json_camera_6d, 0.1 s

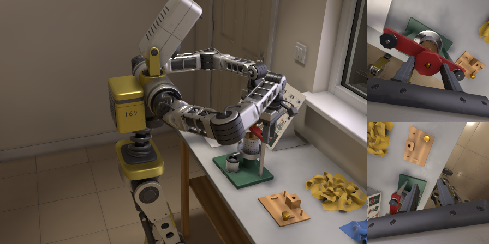R 302 52 1462, 1 87 49, -59 40 -70, 39. L 290 -17 1723, 0 88 48, 63 37 -68, 57. Base. Camera 1074, -1 -88 -48
{"right": {"position": [0.302, 0.052, 1.462], "rotation": [0.807, 0.280, -0.521, -0.591, 0.397, -0.702], "gripper": 0.039}, "left": {"position": [0.290, -0.017, 1.723], "rotation": [0.778, -0.303, 0.550, 0.628, 0.373, -0.683], "gripper": 0.057}, "base": [0.000, 0.000, 0.000]}

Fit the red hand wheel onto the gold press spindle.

{"right": {"position": [0.302, 0.052, 1.462], "rotation": [0.807, 0.280, -0.521, -0.591, 0.397, -0.702], "gripper": 0.039}, "left": {"position": [0.291, -0.013, 1.726], "rotation": [0.778, -0.304, 0.550, 0.628, 0.373, -0.683], "gripper": 0.047}, "base": [0.000, 0.000, 0.000]}
